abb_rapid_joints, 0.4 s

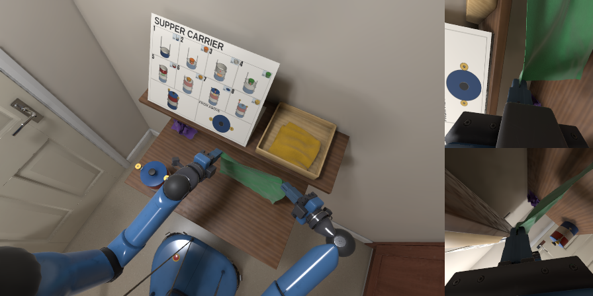R joints 21 8 101 69 -89 -129, 558 -177 295, 47 82 -33, -58 0 -82, 2. L joints -17 -6 124 -8 -58 -77, 556 94 295, 86 -14 -50, -50 -1 -86, 2. Torso joints 791. Base. Camera 293 -51 1037, 36 17 -92, 47 -88 2
T_ROB_R: MoveAbsJ [21.2,8.2,100.5,69.2,-88.6,-129.3], vmax, fine, tool0;
T_ROB_R: g_MoveTo 1.8;
T_ROB_L: MoveAbsJ [-17.4,-5.7,123.6,-8.0,-58.2,-76.7], vmax, fine, tool0;
T_ROB_L: g_MoveTo 1.8;
Set_torso [791.2];
Set_base [0.0,0.0,0.0];

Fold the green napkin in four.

T_ROB_R: MoveAbsJ [21.1,8.3,100.9,69.2,-88.6,-128.9], vmax, fine, tool0;
T_ROB_R: g_MoveTo 3.0;
T_ROB_L: MoveAbsJ [-17.3,-5.7,123.7,-8.1,-57.6,-77.0], vmax, fine, tool0;
T_ROB_L: g_MoveTo 2.9;
Set_base [0.1,0.0,0.0];
